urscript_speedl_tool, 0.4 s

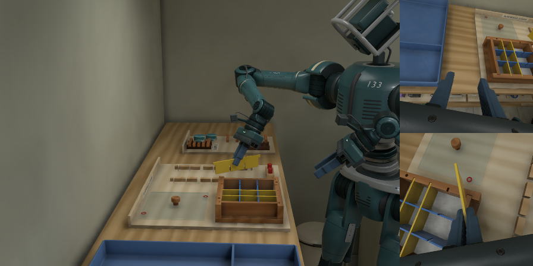R 115 571 1661, -49 83 -27, -43 3 90, 3. L 314 462 1265, -74 65 20, 26 0 97, 40. Base. Camera 702, 0 27 96, 100 2 0

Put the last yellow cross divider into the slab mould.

speedl(in_tool([-0.005, -0.114, 0.009, -0.45, 0.02, 0.59]), a=5) # right
rq_move(254) # right
speedl(in_tool([0.000, 0.000, 0.000, 0.00, 0.00, 0.00]), a=5) # left
rq_move(161) # left
set_base([0.000, 0.000, 0.000])
